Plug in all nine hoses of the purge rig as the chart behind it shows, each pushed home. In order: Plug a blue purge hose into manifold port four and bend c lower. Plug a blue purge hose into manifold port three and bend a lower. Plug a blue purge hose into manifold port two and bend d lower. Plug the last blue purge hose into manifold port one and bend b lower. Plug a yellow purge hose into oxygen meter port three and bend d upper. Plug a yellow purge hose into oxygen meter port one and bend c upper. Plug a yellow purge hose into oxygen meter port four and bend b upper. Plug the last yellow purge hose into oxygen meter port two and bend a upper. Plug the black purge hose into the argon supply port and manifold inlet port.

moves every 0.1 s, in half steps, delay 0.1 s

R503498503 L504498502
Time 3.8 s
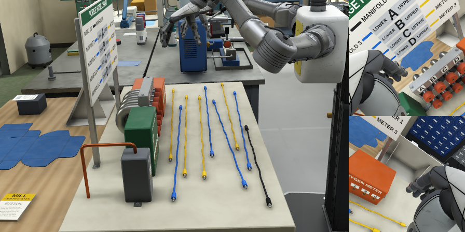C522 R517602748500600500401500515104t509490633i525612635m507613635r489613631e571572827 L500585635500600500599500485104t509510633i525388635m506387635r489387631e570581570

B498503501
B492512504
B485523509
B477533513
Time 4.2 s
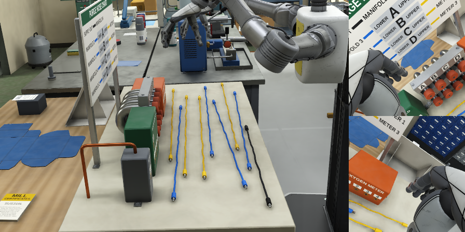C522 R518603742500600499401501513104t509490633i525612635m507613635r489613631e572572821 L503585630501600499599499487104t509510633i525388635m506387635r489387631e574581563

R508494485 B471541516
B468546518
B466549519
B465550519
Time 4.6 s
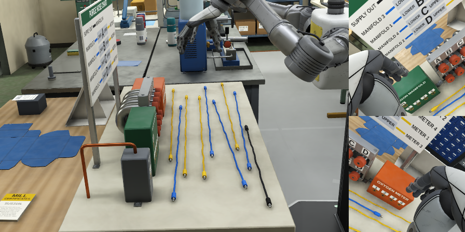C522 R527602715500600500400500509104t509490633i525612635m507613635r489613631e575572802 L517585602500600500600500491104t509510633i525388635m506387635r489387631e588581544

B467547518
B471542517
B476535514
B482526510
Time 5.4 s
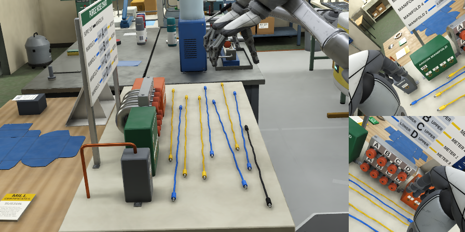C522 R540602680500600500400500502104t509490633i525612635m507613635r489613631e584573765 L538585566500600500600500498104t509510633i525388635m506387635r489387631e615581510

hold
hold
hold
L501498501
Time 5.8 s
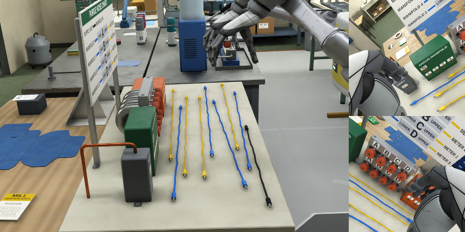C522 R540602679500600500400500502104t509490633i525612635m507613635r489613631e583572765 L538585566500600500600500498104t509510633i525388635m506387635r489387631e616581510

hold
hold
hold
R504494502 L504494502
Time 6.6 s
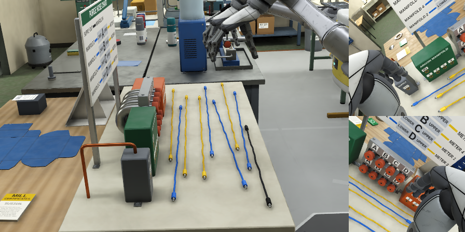C522 R540596679500600500400500502104t509490633i525612635m507613635r489613631e583566765 L538579566500600500600500498104t509510633i525388635m506387635r489387631e615575510

R503452503e499458499 L503450503e491460505
R503460503e499464499 L501458501e494462503
R501472501e497470500 L501470501e499468499
R501486501 L504486502
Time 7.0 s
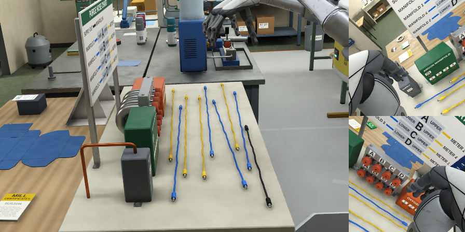C522 R540587680500600500400500502104t509490633i525612635m507613635r489613631e584559765 L538570566500600500600500498104t509510633i525388635m506387635r489387631e615568510

hold
hold
hold
hold
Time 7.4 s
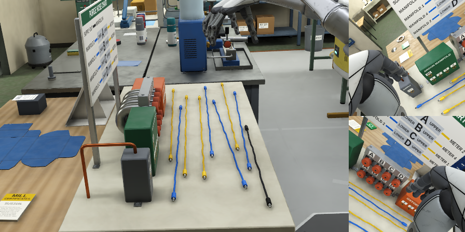C522 R540587679500600500400500502104t509490633i525612635m507613635r489613631e583557765 L538570566500600500600500498104t509510633i525388635m506387635r489387631e616566510

hold
R504498502 Li498500500m499509500r500503500
Li496500500m499532493r499526500
Li493500500m499556471r499558481
Li494500500m501551453r500563454
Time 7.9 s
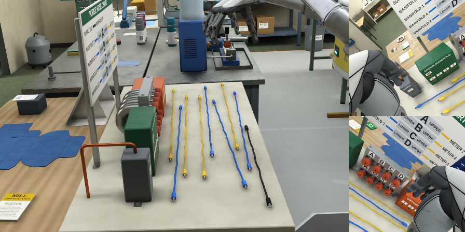C522 R540587679500600500400500502104t509490633i525612635m507613635r489613631e583557765 L538570566500600500600500498089t509510633i521388635m505422627r488417630e616566510

Li496500500m502531455r501539446
Lr502513463
Li499500500m500503490r501502486
Lr501501493
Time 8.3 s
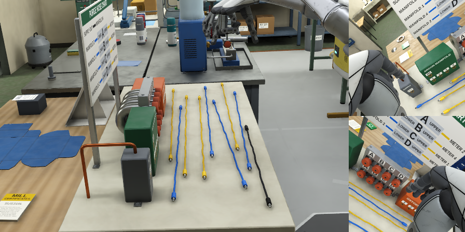C522 R540587679500600500400500502104t509490633i525612635m507613635r489613631e583557765 L538570566500600500600500498073t509510633i517389635m507453582r489457576e616566510

hold
Ri498500500m499491500r500498500 Lm500500499r500499497
Ri496500500m499468493r499474500
Ri493500500m499444471r499442481
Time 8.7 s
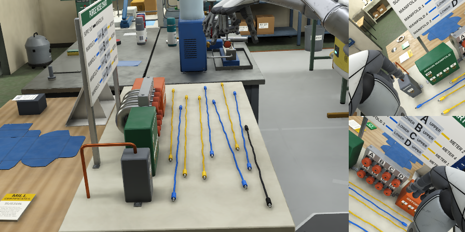C522 R540587679500600500400500502100t509490633i523612635m506600634r488606632e583557765 L538570566500600500600500498073t509510633i516388634m506453580r489457572e616566510

Ri493500499m500449453r500437454
Rm502469455r501461446
Rr502487463
Rm501497490
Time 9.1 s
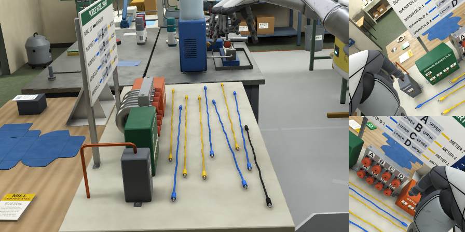C522 R540587679500600500400500502072t509490633i516608635m506549586r488544582e583557765 L538570566500600500600500498073t509510633i516388634m506453580r489456572e616566510

Rr501499493
Rm500500498 L503498503499502501500
L503498503498506507500
L506496503498512513500
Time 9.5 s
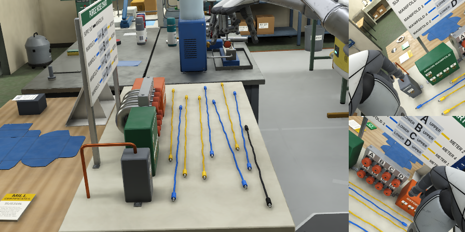C522 R540587679500600500400500502071t509490633i516608636m507547580r490543572e583557765 L538570566499600499600501497073t509510633i516388634m506453580r489456572e616566510

L507496502495516518500
L507498502495518521500
L507500502497520523500
L507500502498520521500
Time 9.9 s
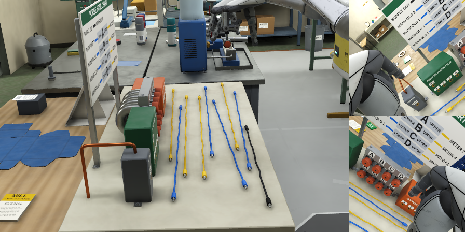C522 R540587679500600500400500502071t509490633i516608636m507547580r490543572e583557765 L538570566483598497597516482073t509510633i516388634m506453580r489456572e625568505

L507498502498516518500
L504498502498512513500
L503498503500506506500
hold
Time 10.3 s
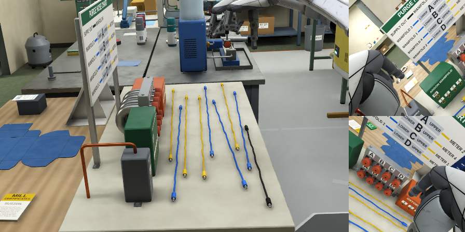C522 R540587679500600500400500502071t509490633i516608636m507547580r490543572e583557765 L538570566473596498593525473073t509510633i516388634m506453580r489456572e630569503

hold
hold
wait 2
L506498503
L506496503
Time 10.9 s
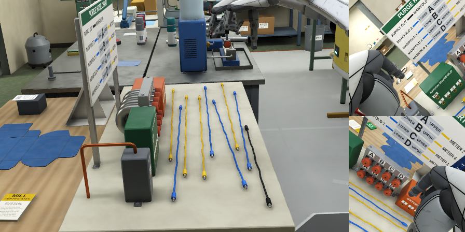C522 R540587679500600500400500502071t509490633i516608636m507547580r490543572e583557765 L538570566473596498593525473073t509510633i516388634m506453580r489456572e631569503

L506496503
hold
hold
R495502518501500501500t500503501i500501500 L496502507t501497501i500501501
R486508535503500500500t501507501i500498500 L487508512497498500500t501493501i500505501
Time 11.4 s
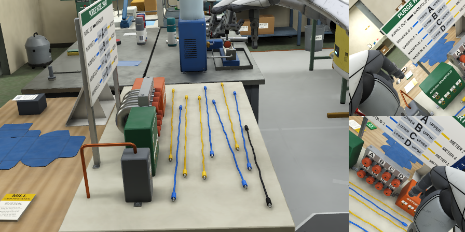C522 R540587679500600500400500502071t509490633i516608636m507547580r490543572e583557765 L539569566473596498593525473073t509510633i516388634m506453580r489456572e631568503

R477514552506500500500t501510501i500495500 L477514519493496501500t502490501i500508501
R470520561508500500500t502511500i500491500 L471520525493496501500t502489500i500509501
R464530573510500502500t502509500i500490500 L468532527490496501500t502491500i500510500
R462538580511500500500t501509500i500490500 L465542527487494501500t502491500i500510500
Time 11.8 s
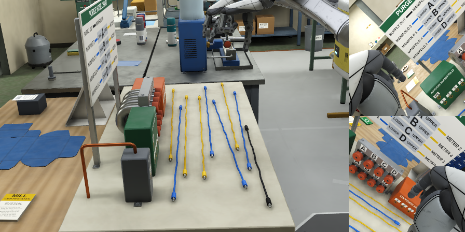C522 R535590689500600505400500502058t510500634i516602636m507547580r490543572e587560771 L534573569473596495594524474059t510500634i516397636m506453580r489456572e623572506

R464544578514500500500t501509500i500490500 L464552529487492501500t502491500i500511500
R464550578516500502500t502510500i500490500 L464560529487492501500t502490500i500510500
R464556573517500500500t502509500i500490500 L465570527484492501500t502490500i500511500
R467560570518502502500t501509500i500490500e512524516 L467576526483492500500t502490500i500511500
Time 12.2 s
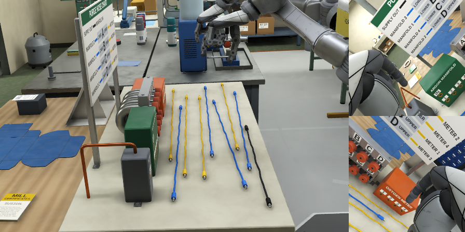C522 R526600707500599515400500501040t512511634i516589636m507547580r490543572e592565778 L525585574474595484595522477041t512488634i516410636m506453580r489456572e611579511

R468564566518500502500t501508500i500490500 L468578525483492500500t502491500i500511500
R468566566518500502500t501507500i500489500 L470580526482492501500t501493500i500511500
R467564567521500502500t501507500i500493500 L470578526482492501500t501493500i500511500
R465560568521500502500t501509500i500493499 L467576526482490501500t501492500i499506500
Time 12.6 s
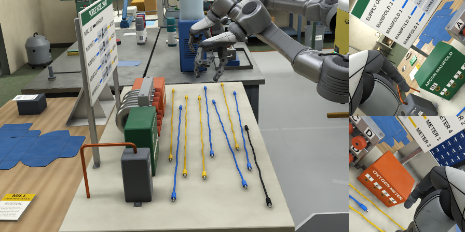C522 R517616724500595530400499502022t514522634i516575636m507547580r490543572e595573782 L516604580476592468596519481021t514476634i517425636m507453580r489456572e598592522

R465556571521502502500t501504500i500497499 L464570526480490499500t500500499i500503499
R464554573520500503500t501514496i502481495m500500499r500501498 L464566526480492499500t501485496i502518494m500500498r500500498
R463550574521500502500t500501500i500499500m500500501r500501500e499520499 L464560526480492499500t500500501i500502500m500499500r500500499e459526553
R462546577521500502500t500502501i499501501m500500501e496516496 L464554529480492499500t500499501m500500501e457518557
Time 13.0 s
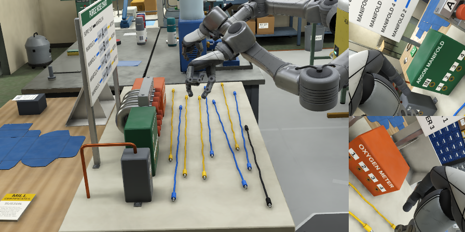C522 R509627739499590543400498502011t515530634i517567635m507547580r490543571e596577783 L509618584479587455598516485011t515471633i517433634m507453580r489456571e591598530

R460540577521500502500t499499501i499503501m500500501r500500501 L461552529482492498500t500502502r500500501
R460540579521500502500t502524492i504477491m500500497r500500498 L461550529482492498500t502482494i503516494m500500499r500500499
R460540577523500503500t500501500i500502500m500500499r500499500 L461550526479492498500t500498500i500499500m500500499r500500501
R461542575523500503500i499508502 L461552526479492498500
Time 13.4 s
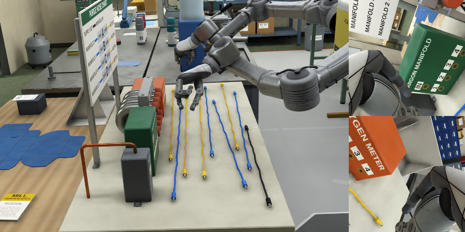C522 R500637757500582557400498502001t516537633i518560633m507547580r490544571e596581782 L500630590484580442599512490004t516465634i517436635m507453580r489456571e582602543

R463548574523500503500r500500501 L464560526480492497500m500500501
R464556570523500501500m500500501e478538474 L465568524480492497500
R466564563523500501500e474542467 L465580522480492499500
R467568556523500503500e476552463 L470586518482494498500
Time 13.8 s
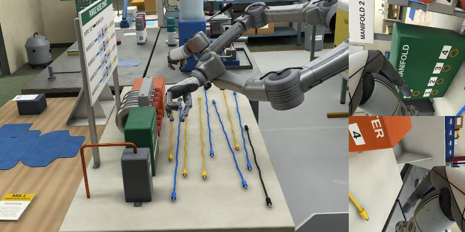C522 R491648774500571571400498502008t516533634i517568635m507547580r490543571e593588779 L492643595491569429600508495008t516467634i517432635m507453580r489456572e575608559

R476566545520500503500 L477580513484496498500
R485556531514500503500 L484570509487496498500
R491542517510500502500 L491554505492498497500
R494528508507500502500 L497538503496498498500e499512537
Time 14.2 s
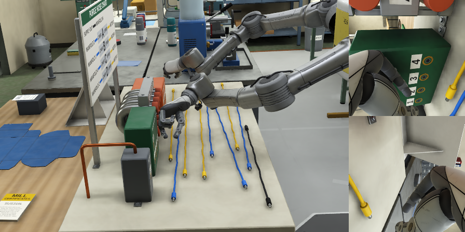C522 R485662786500560580400497503009t516533634i517568635m507547580r490544571e589599772 L485660599496559420600505499009t516467634i517432635m507453580r489456572e573615575

R498512504 L500520500
L501506499
hold
hold
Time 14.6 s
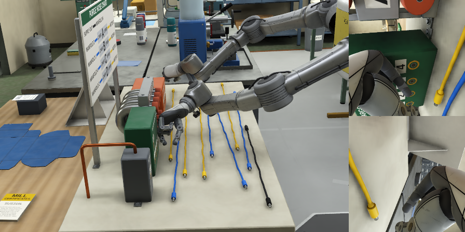C522 R484666788500558582400496503009t516533634i517568635m507547580r490544571e588602770 L485666600497557418600505500009t516467634i517432635m507453580r489456572e572617579

hold
hold
R503496494 L502498496
R503494494 L502500493
R504494496
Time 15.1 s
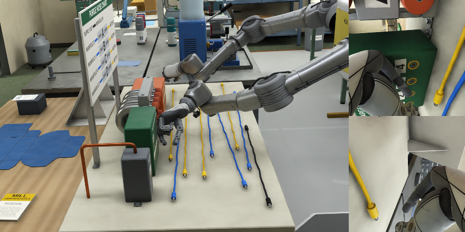C522 R484666787500558582400496502009t516533634i517568635m507547580r490544571e588602770 L485666599497558418600505500009t516467634i517432635m507453580r489456572e572617579

hold
hold
R503506497501498501500 L503506497500508500500
R504516493 L506516497499516501500
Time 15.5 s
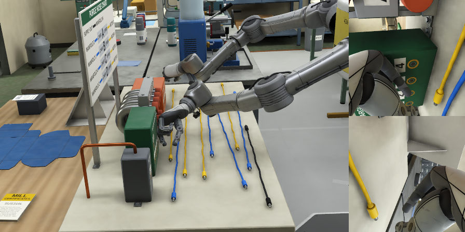C522 R484666787500558582400496502009t516533634i517568635m507547580r490544571e588602770 L485666599497558418600505500009t516467634i517432635m507453580r489456572e573617578

R507528490501498501500 L507530496499520501500
R507538490500496500500 L506540495500522500500
R504538493 L506538497500514500500
R503526497 L503528497
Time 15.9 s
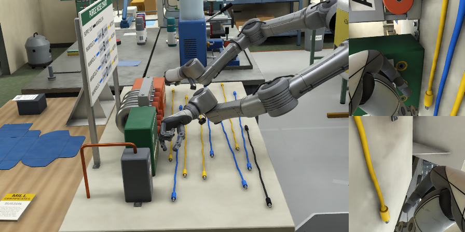C522 R485674786498557582400496500009t516533634i517568635m507547580r490544571e589607768 L485674599484557419599505484009t516467634i517432635m507453580r489456572e576620572

R504518499 L501518499500502500500
R503512497 L503514500
R501504499 L499506499
R501500499 L494502497
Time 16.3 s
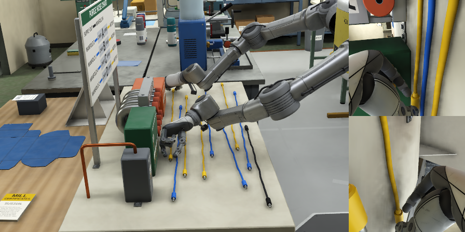C522 R485678786497557582400496500009t516533634i517568635m507547580r490544571e589609767 L485678599483557419598505483009t516467634i517432635m507453580r489456572e576622573

R503502497e492502488 L496502498
R503504497 L501504499
R501502499 L503506497
R504502499t501502500i500499500 L503504497t501498500i500501500
